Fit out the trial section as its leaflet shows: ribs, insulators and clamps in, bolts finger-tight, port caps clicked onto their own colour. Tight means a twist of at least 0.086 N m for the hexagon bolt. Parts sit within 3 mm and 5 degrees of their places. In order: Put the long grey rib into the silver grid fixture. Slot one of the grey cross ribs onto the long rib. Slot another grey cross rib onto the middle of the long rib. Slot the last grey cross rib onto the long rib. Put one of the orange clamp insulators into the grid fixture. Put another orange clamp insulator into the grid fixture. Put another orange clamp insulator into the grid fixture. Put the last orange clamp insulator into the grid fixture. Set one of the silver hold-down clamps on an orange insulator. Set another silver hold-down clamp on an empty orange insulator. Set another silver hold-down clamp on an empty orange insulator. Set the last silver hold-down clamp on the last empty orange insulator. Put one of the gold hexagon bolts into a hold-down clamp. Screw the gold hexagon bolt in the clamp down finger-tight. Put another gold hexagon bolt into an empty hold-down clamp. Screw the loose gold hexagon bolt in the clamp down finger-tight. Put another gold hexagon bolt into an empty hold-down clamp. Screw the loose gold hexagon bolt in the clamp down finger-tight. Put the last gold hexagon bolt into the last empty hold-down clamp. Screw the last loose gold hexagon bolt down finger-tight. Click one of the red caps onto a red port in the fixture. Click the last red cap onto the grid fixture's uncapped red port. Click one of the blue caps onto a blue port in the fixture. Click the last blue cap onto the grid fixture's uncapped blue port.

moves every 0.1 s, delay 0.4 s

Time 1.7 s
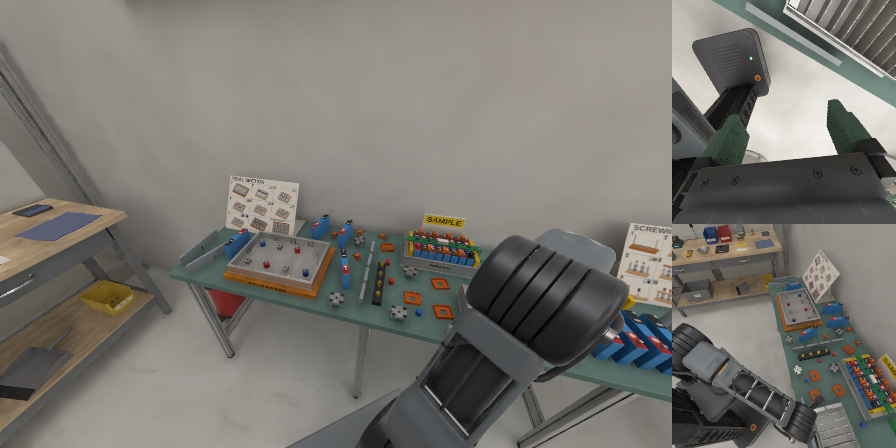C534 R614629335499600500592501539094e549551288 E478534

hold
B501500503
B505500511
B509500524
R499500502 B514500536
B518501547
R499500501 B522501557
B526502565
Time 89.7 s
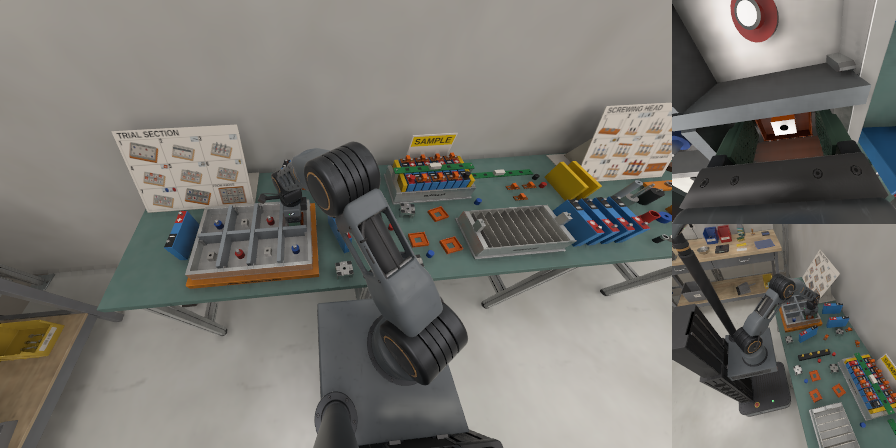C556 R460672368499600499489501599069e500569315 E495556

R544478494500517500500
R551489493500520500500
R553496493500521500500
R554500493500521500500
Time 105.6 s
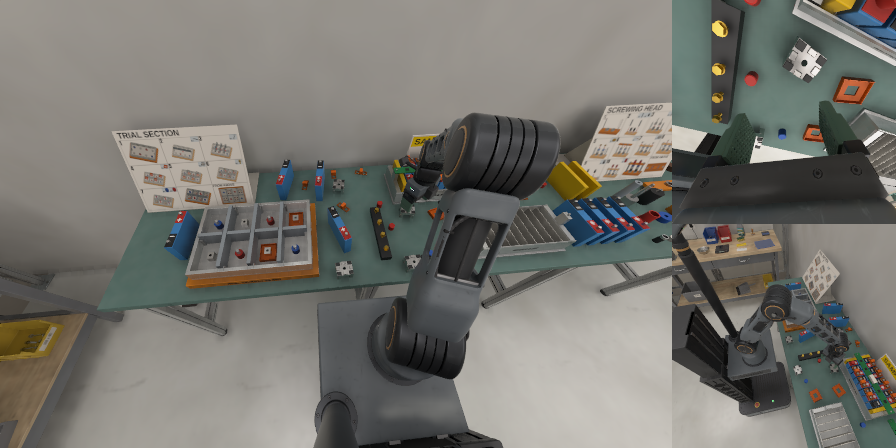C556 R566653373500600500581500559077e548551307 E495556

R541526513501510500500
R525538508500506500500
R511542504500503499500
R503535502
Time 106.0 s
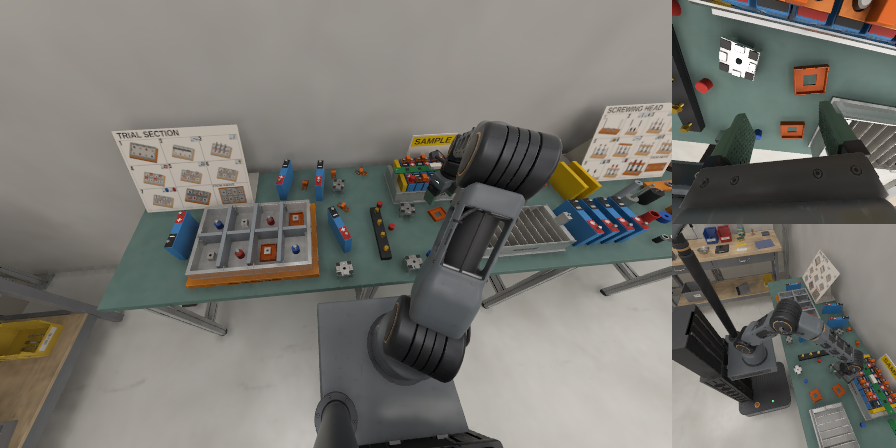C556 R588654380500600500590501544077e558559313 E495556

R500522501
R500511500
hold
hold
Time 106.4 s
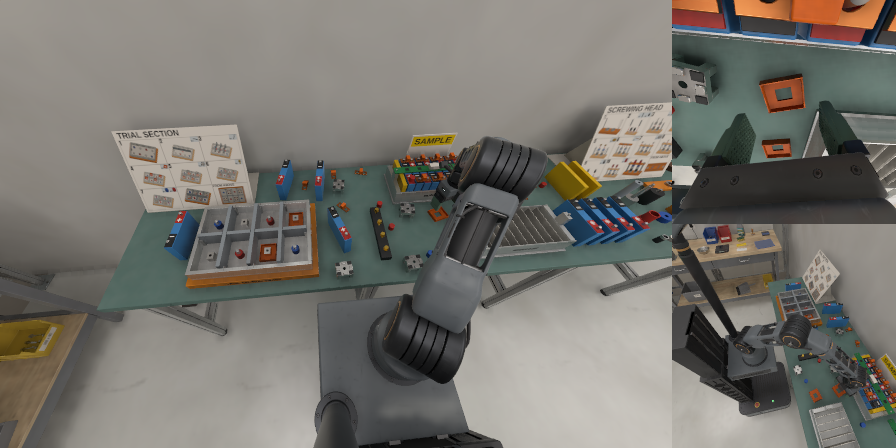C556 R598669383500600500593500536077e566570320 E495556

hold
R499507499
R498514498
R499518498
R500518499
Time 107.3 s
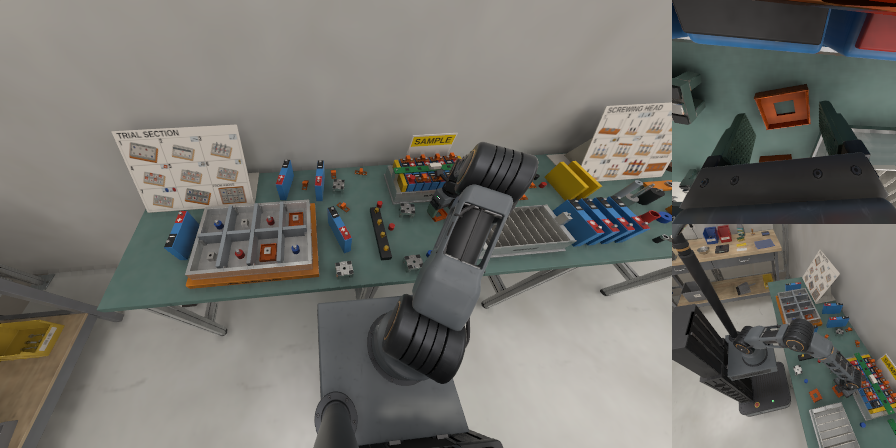C556 R597678383500600500593500536077e568575324 E495556

R500500500
R499500500500500501460
R500500500500500501460
R500500500500500500460
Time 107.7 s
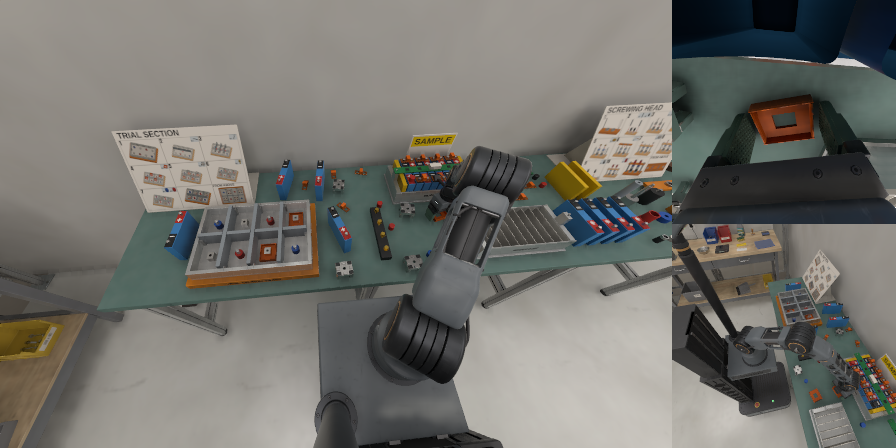C556 R597683383500600500593500536077e569578325 E495556

hold
R500499500500500500460
R500500500500500500490
R500500500500500500490
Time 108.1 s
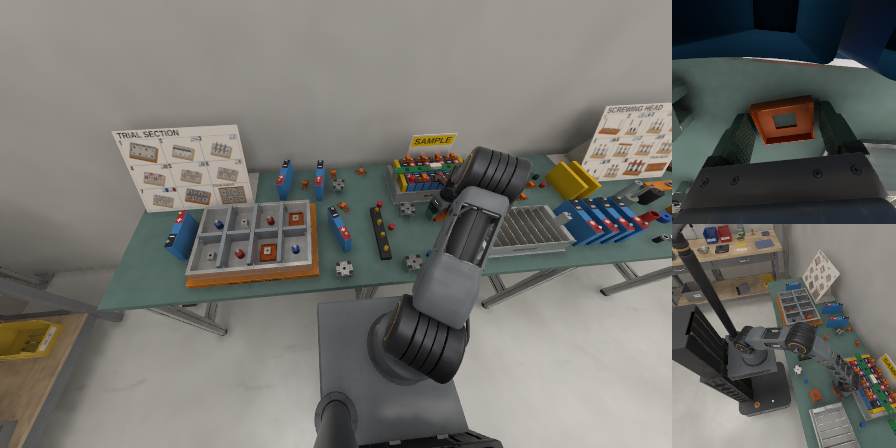C556 R597683383499600500593500536072e569578325 E495556

R500500500500500500490
hold
hold
hold
hold
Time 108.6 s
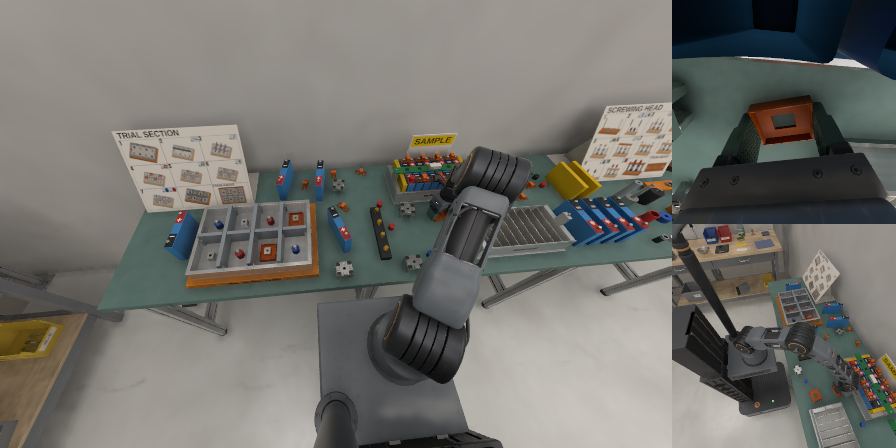C556 R597683383500600500593500536061e569578325 E495556

R500489500
R500476500
R500461500
R498452499
R493448499500499500500
R484451498499497500500
R468464497499493500500
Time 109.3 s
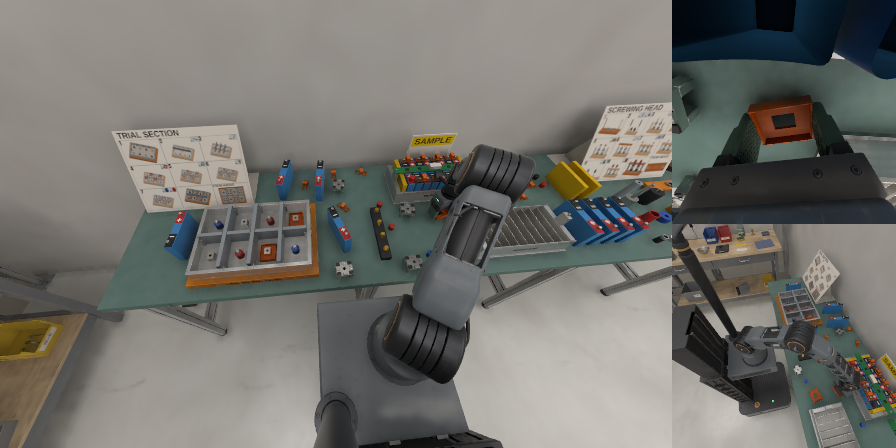C556 R597679383500600500593500536061e568575324 E495556

R453478496500490500500
R445490495500489500500
R443496495500489501500
R443500494500488501500
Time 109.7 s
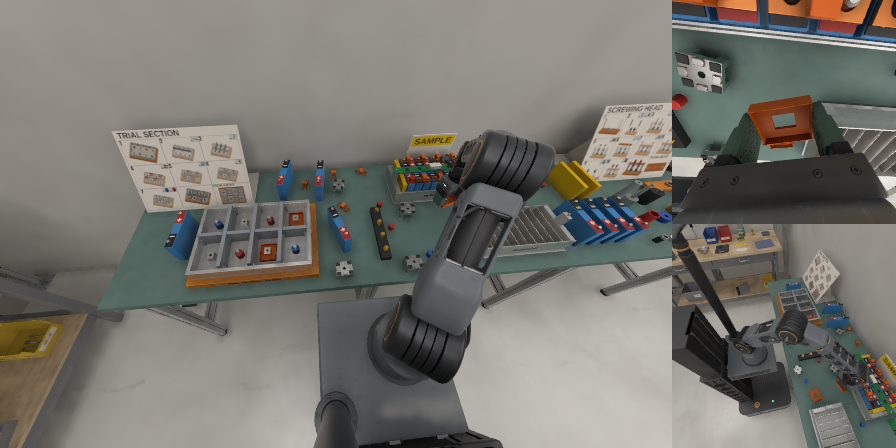C556 R594658382500600500592500538061e563564317 E495556

R443500494500488500500
R443500495500488500500
R443500495499488501500
R443500495499489501500
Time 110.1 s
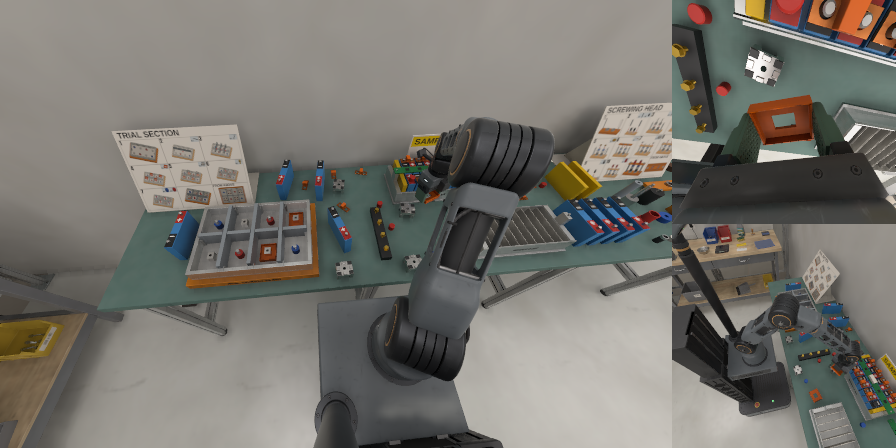C556 R573652380500600500586500552061e552556312 E495556

R443500495500489501500
R443500494500488500500
R443500495500488500500
R443500495500489501500
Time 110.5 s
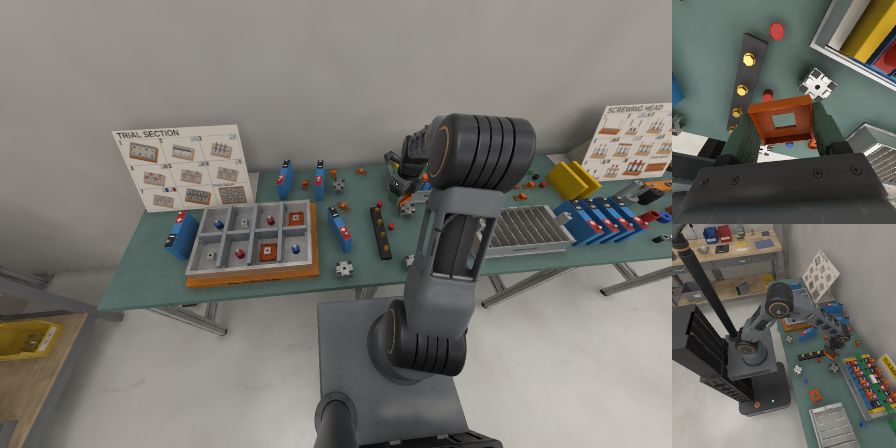C556 R549652377500600500575500566061e542552309 E495556

R443500495500489501500
R443500495500488501500
R443500495500488500500
R443500495500488500500
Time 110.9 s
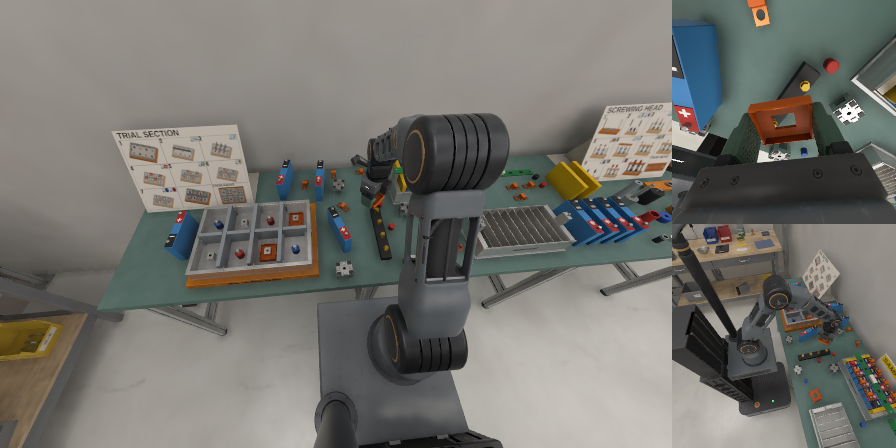C556 R525652375501600500563500578061e533551307 E495556

R443500494500489501500
R443500495500489501500
R443500495500488501500
R443500495500488500500
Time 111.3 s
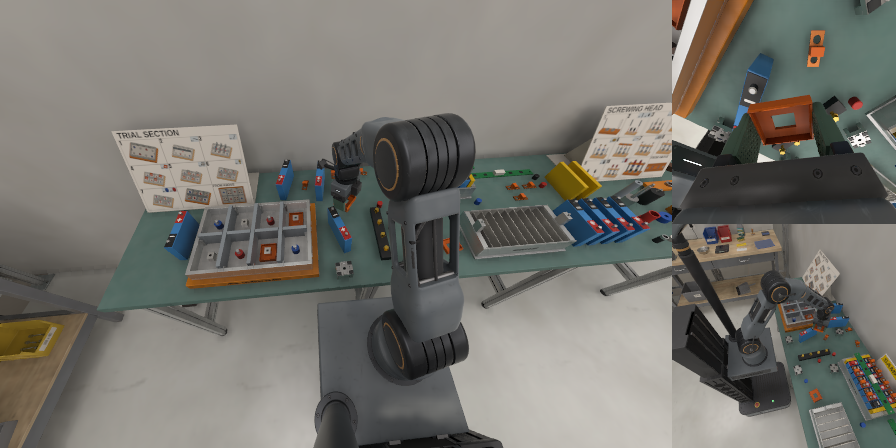C556 R501652372500600500549500587061e523552307 E495556

R443500495500488500500
R443500495500489501500
R443500495500489501500
R443500494500488501500
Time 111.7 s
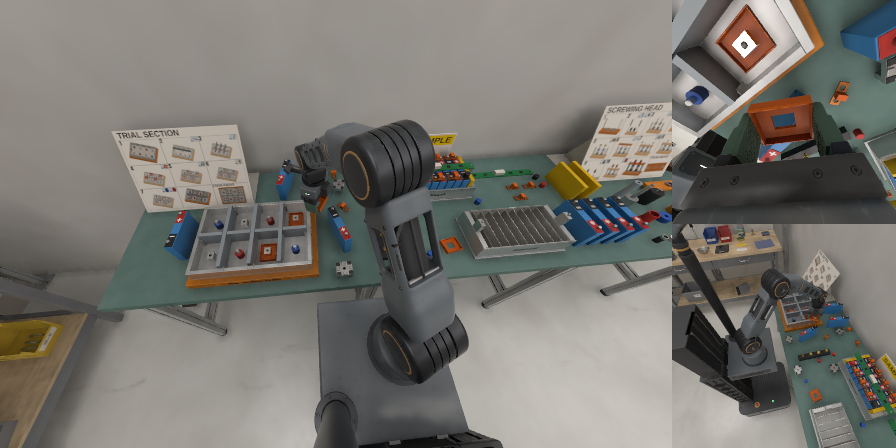C556 R477652369500600500534500594061e513556308 E495556

R444500494500488500500
R444501495500488500500
R443503495500489501500
R446510495500489501500
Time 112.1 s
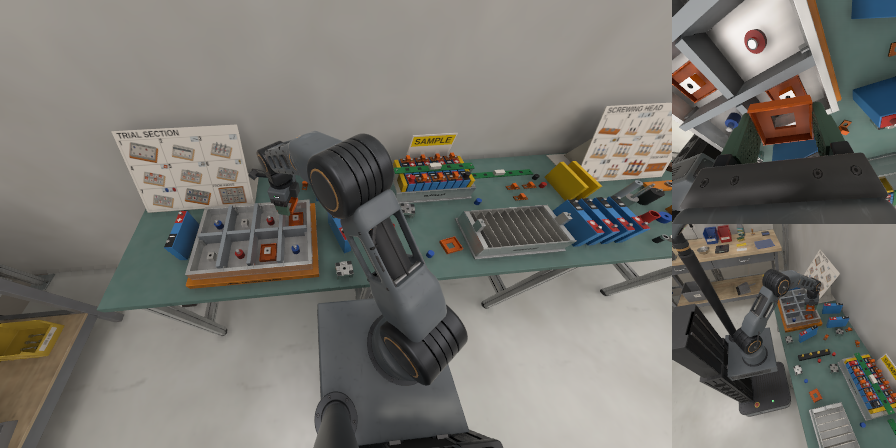C556 R453652367500600500518500598061e501562309 E495556

R451518496500490501500
R466526498501493500500
R483529499
R495525500500499501500
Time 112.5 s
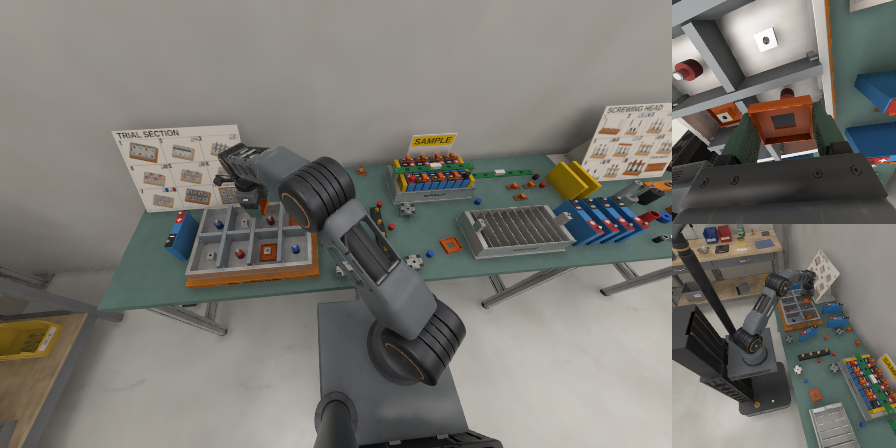C556 R430652364500600500500500600061e489575310 E495556

R499518501
R500510501
hold
hold
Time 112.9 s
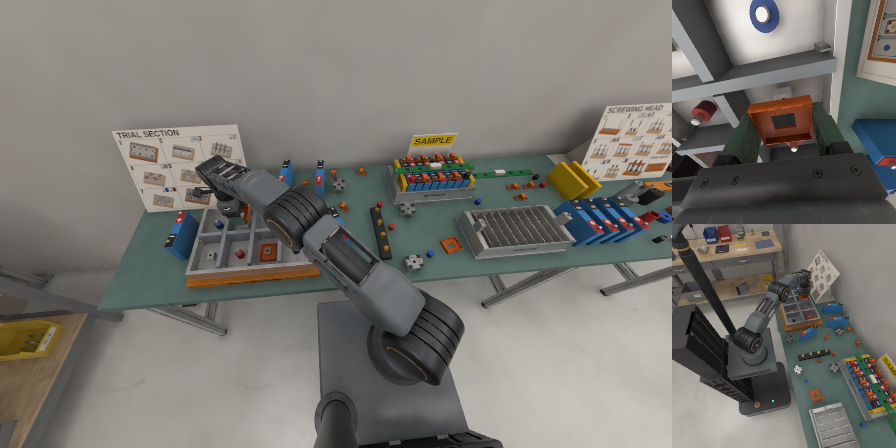C556 R415662362501600500490500599061e479591311 E495556

hold
R501500500
R501502500
R501504501
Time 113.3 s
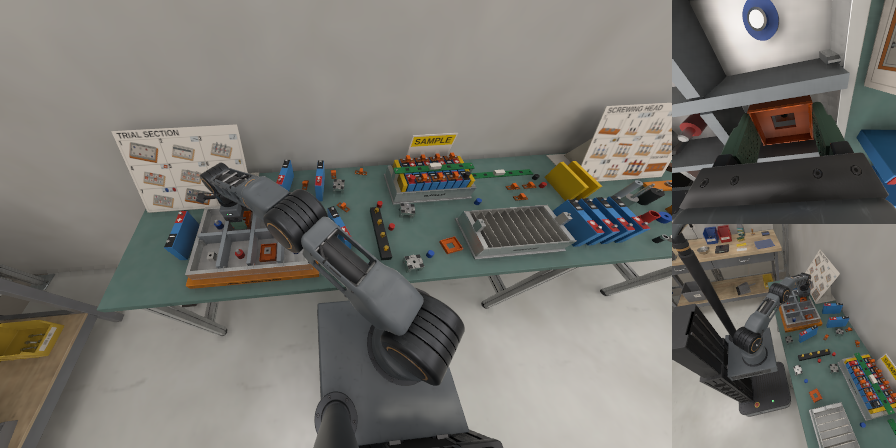C556 R414667363500600500489500599061e479594312 E495556

R501506501
R501506500
R500506499
R500506500
R500507500
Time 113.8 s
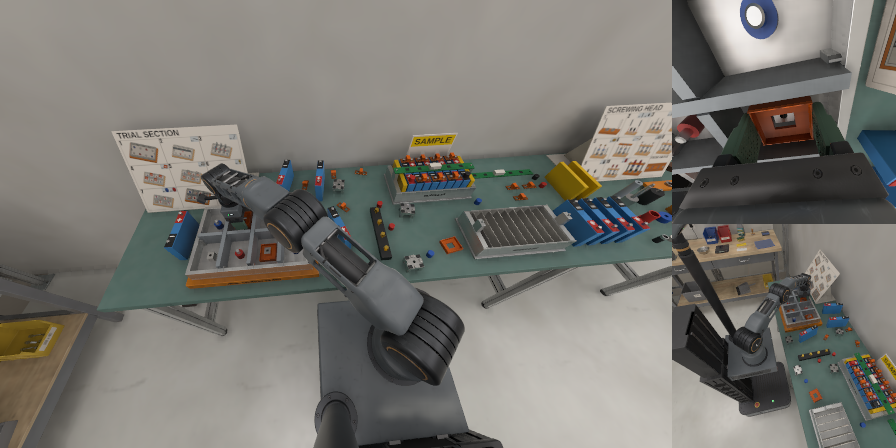C556 R415668363500600500490500599061e479594312 E495556

R500507500
R500505500
R500505500
R500505500
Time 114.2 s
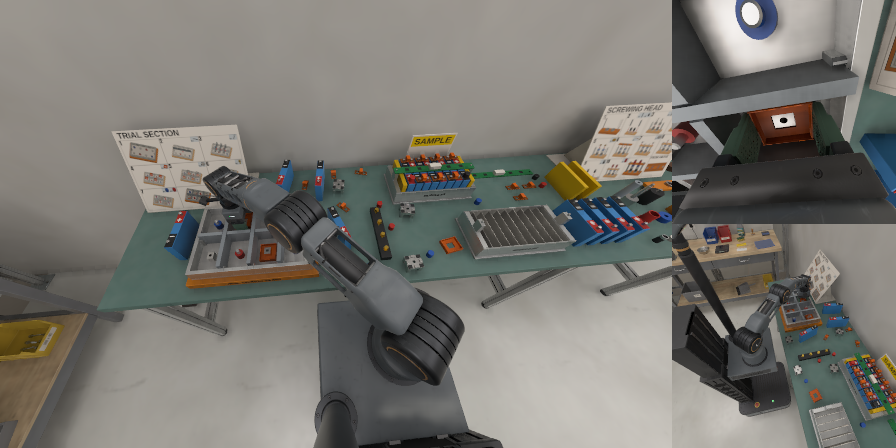C556 R415671363500600500490500599061e478595313 E495556

R500505500
R500506500
hold
hold
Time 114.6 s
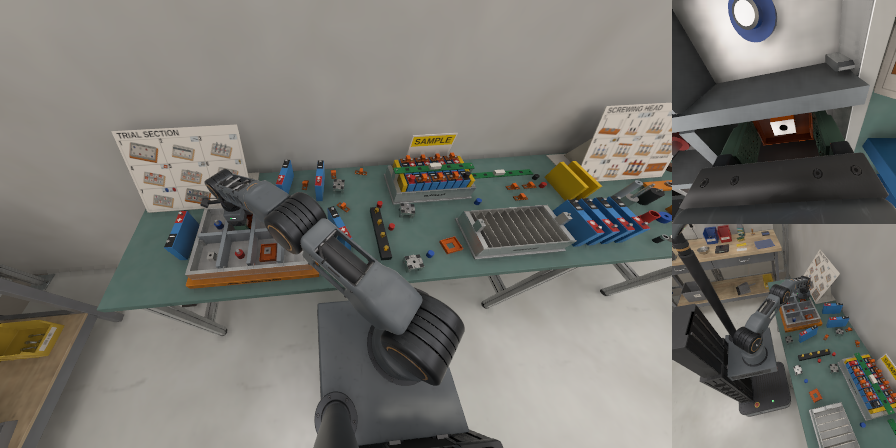C556 R415673363500600500490500599061e478597313 E495556

R500500500
hold
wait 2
R500500500500500500510
R500500500500500500508
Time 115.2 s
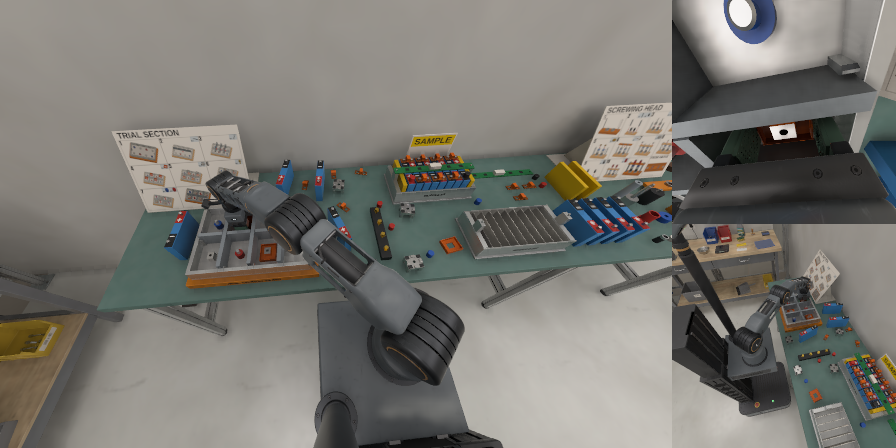C556 R415674363500600500490500599061e478598313 E495556

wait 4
R500497500
R501488500
R503477500
R511464499500502500503
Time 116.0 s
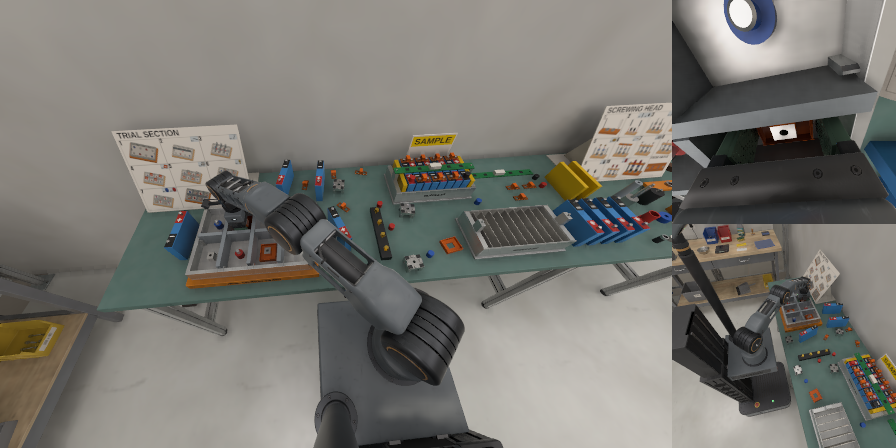C556 R414674363500600500490500599069e478598313 E495556

R522459498500504500500
R536463497500507500500
R547473495500510500500
R553483495500512499500
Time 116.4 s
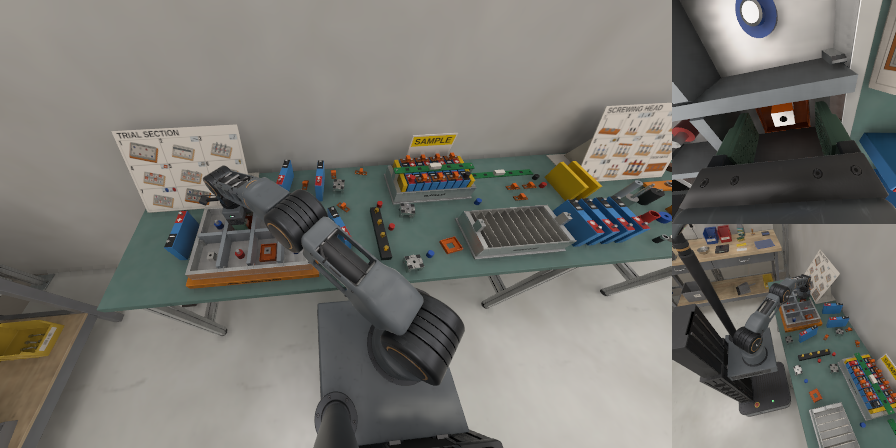C556 R415668363500600500490500599069e479595312 E495556

R556490494499512499500
R557496495499512500500
R557498495500512500500
R558500494500512499500
